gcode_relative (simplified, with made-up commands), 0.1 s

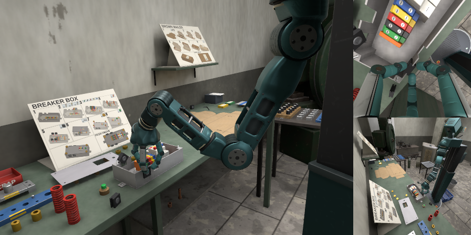R 351 339 63, 5 2 -100, -88 -47 -6, 24, tips 0 -22 151, 17 10 151, -16 9 151. Base. Camera -351 553 433, 87 -42 -27, -44 -89 -6

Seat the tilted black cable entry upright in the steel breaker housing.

G91 G1 X1.2 Y4.2 Z11.2 A1.2 B1.1 C-3.0 S27.7
M100 (thumb) 0.0 -1.1 0.0
